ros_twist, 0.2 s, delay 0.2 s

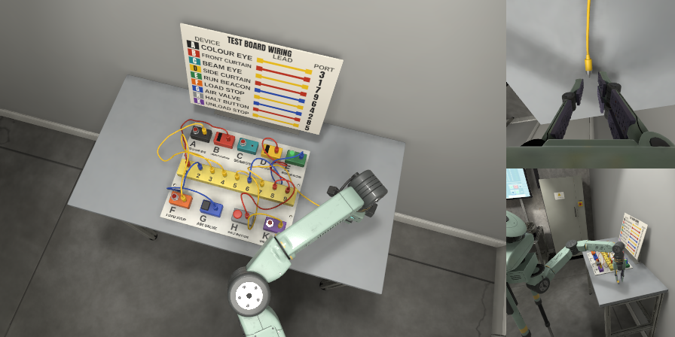R 774 88 921, 1 -7 -100, 100 -5 2, 24. Base. Camera 427 237 2020, 31 15 -94, 42 -91 -1

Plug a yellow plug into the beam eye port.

twist: {linear: {x: -0.026, y: 0.024, z: -0.005}, angular: {x: -1.05, y: -0.53, z: -0.14}}
gripper: {position: 0.024}
cmd_vel: {linear: {x: 0.000, y: 0.000}, angular: {z: 0.00}}
